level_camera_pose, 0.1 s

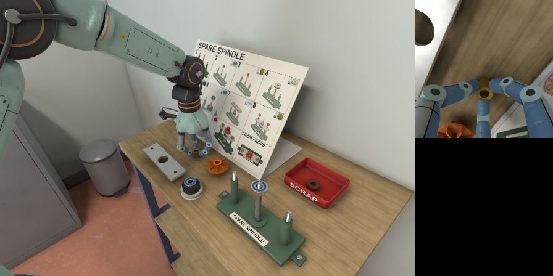R -74 464 565, 0 100 -1, 78 1 63, 16, tips 0 -15 145, 14 8 146, -14 8 146. Base. Camera 486, -5 59 80, 100 9 0
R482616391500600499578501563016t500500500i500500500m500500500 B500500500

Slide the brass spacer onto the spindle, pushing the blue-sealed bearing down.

R482615391500600499578501563000t500510496i486492492m514493493
